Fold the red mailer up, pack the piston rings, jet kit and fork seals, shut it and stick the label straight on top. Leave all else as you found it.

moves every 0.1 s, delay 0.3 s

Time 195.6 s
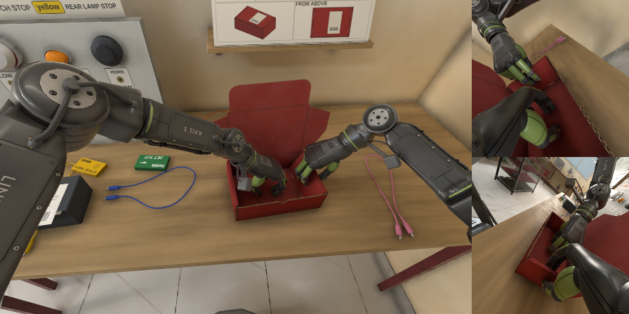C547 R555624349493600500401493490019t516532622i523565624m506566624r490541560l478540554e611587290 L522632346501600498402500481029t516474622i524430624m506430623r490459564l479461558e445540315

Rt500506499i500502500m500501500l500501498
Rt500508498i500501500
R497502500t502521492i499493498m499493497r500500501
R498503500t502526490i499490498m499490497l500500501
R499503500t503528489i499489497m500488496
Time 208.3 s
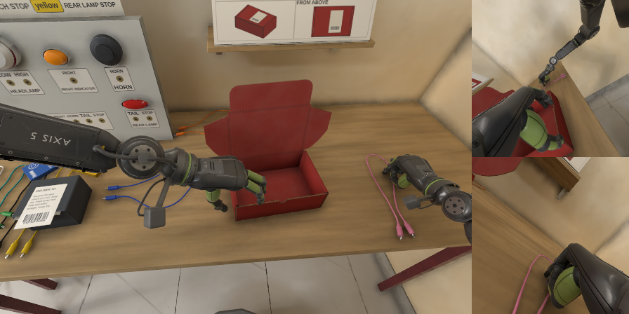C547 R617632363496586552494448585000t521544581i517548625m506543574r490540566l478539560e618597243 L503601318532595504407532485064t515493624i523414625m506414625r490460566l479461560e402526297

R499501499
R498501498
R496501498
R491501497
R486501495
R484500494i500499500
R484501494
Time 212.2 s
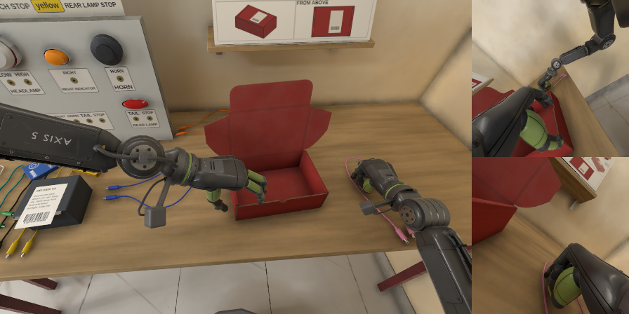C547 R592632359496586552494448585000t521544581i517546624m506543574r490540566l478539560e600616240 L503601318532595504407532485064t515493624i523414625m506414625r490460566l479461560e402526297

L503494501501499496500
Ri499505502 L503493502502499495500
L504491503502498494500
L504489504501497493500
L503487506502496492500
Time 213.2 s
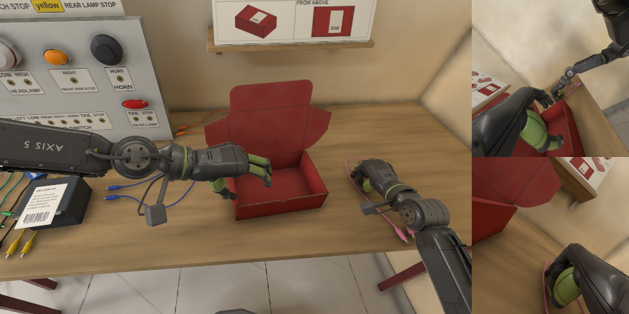C547 R592632359496586551494448585000t521544581i517550625m506543574r490540566l478539560e600616240 L507593323548587512416550480064t515493624i523414625m506414625r490460566l479461560e396533295

Ri500501500 L487493516503490496500e486519490
L485496515502490498500e485521489
Ri500499500 L482499513501490500500e486519488
L480502511501491502500e487518487
Ri500498500 L478505509500493503500e487519486
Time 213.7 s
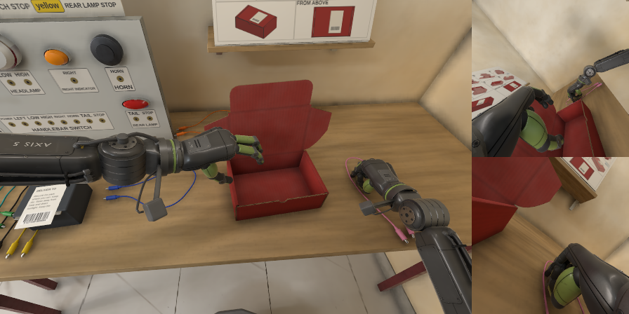C547 R592632359496586552494448585000t521544581i517551625m506543574r490540566l478539560e600616240 L502588331553581525425559470064t515493624i523414625m506414625r490460566l479461560e390542292

L477507505499494505500e487516485
Ri500497499 L476509501498496506500e488514484
L477512497496498506500e488516483
L478510493496500506500e488514482
Ri500497499 L479510489496502506500e489511482
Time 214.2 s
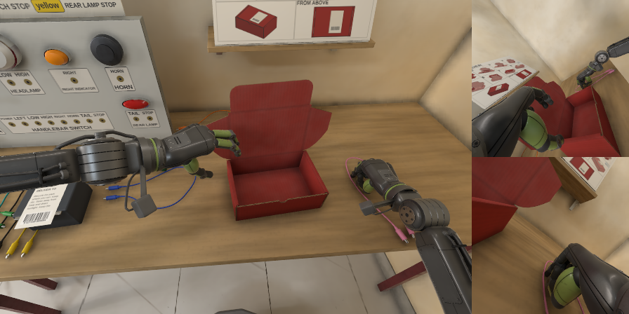C547 R592632359496586552494448585000t521544581i517550625m506543574r490540566l478539560e600616240 L491590336544584532427554459064t515493624i523414625m506414625r490460566l479461560e383552284

Ri500497499 L481510486496504505500e491510483
Ri500496499 L484507485497506504500e492507484
L486505483497507503500e493508484
L488504483497507502500e493508484
Ri500497499 L489503482498508502500e494504486
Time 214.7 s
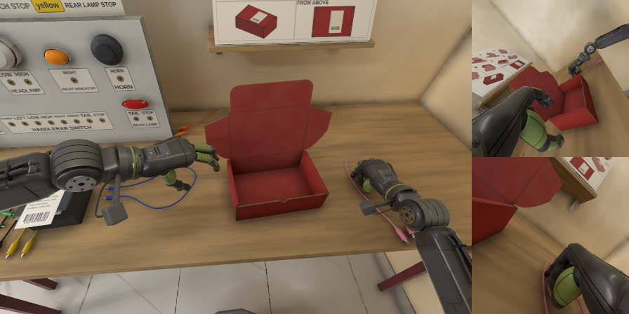C547 R592632359496586552494448585000t521544581i517550625m506543574r490540566l478539560e600616240 L479597331536590524420543457064t515493624i523414625m506414625r490460566l479461560e377559275

L491500483499508501500e494501487
L493498484499508499500e496504488
L495497486499507499500
L495497488499506499500
L496497490500505498500
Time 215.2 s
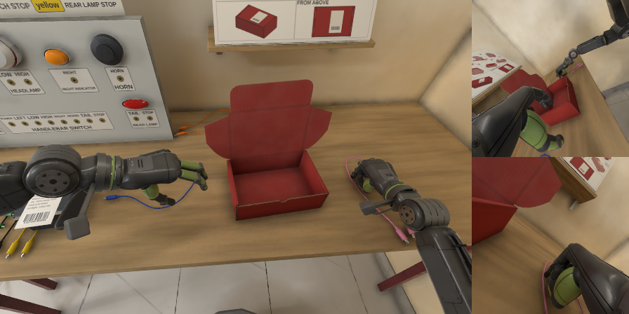C547 R592632359496586552494448585000t521544581i517548625m506543574r490540566l478539560e600616240 L473598321536592515414540468064t515493624i523414625m506414625r490460566l479461560e373562266

L497497492500504498500
L499498494500503499500
L500498497
L500499499500501500500
hold
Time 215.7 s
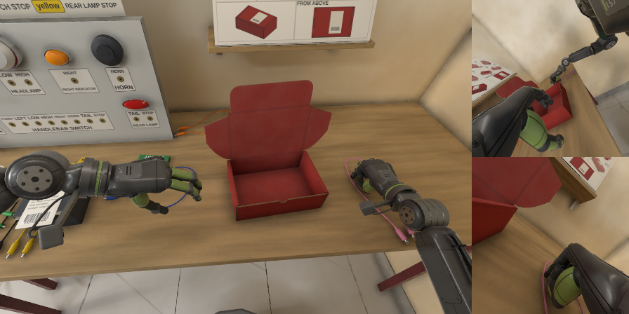C547 R592633359496586552494448585000t521544581i517548625m506543574r490540566l478539560e600616240 L471597315541591511412542476064t515493624i523414625m506414625r490460566l479461560e371563261

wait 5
L501499500
hold
hold
R500486499 L485498503499492501500t500503500i500497500m500497500
R501473499 L470497506497485503500t500510500i500490500m500490500
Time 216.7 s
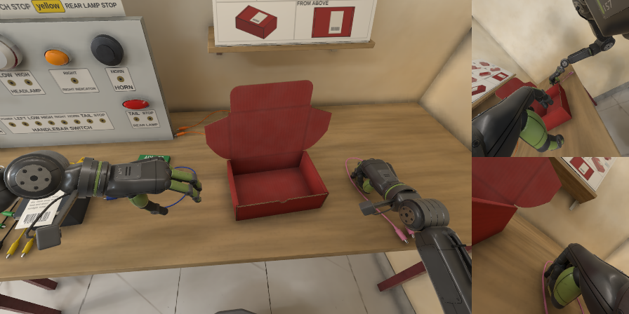C547 R592633359496586552494448585000t521544581i517548625m506543574r490540566l478539560e600616240 L471597315541591511412542477064t515493624i523414625m506414625r490460566l479461560e371563261

R501468499500497499500i500501500 L464497507497482504500
R500472497498493499500 L465497507497482504500
R500477496497488498500 L465497507497483504500
R501482496496484498500 L465497508497483504500
R500484496496483498500i500502501 L466497509497482504500
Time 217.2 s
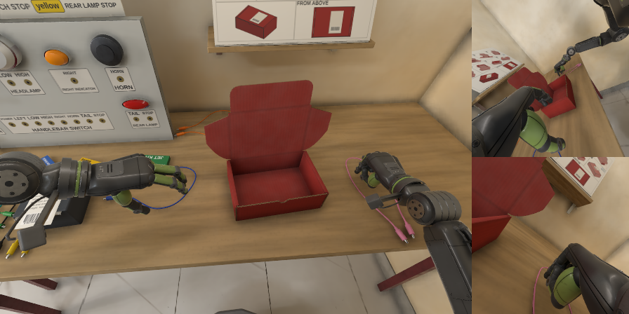C547 R592624359496586551492449585000t521544581i518546624m506543574r490540566l478539560e603614241 L461596318535592515416538460080t515500624i524406626m506406625r490460566l479461560e368559252

R500484496496483498500e526465508 L466496509497482504500
R499484495496482498500e519472510 L465496508497482504500
R498484495496482498500i499502501 L464497508497482504500
R498484496496482498500 L465498510497483503500
R498483496496482498500 L465498511497483503500t501505500i500495500m500495500
